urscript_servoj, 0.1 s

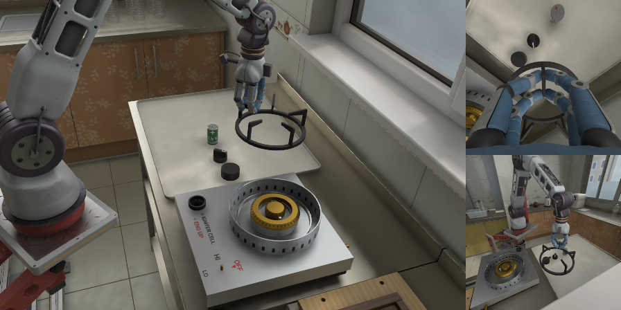R joints 16 27 100 1 52 -33, 824 -151 186, 0 1 -100, 96 29 1, 0, tips 18 -7 145, 18 8 146, -18 8 146, -18 -7 146. Torso joints 378. Base. Camera 11 -777 775, 62 52 -59, 65 -76 3
servoj([0.2840, 0.4776, 1.7533, 0.0183, 0.9124, -0.5847])
rq_move(255)
set_thumb([0.018, -0.007, 0.145])
set_index([0.018, 0.008, 0.146])
set_middle([-0.018, 0.008, 0.146])
set_ring([-0.018, -0.007, 0.146])
set_torso([0.378])
set_base([0.000, 0.000, 0.0000])

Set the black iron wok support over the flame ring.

servoj([0.3710, 0.3995, 1.8472, 0.0068, 0.8992, -0.6916])
set_thumb([0.018, 0.031, 0.116])
set_index([0.018, -0.045, 0.095])
set_middle([-0.018, -0.042, 0.098])
set_ring([-0.018, 0.042, 0.098])
set_base([0.000, 0.000, 0.0001])
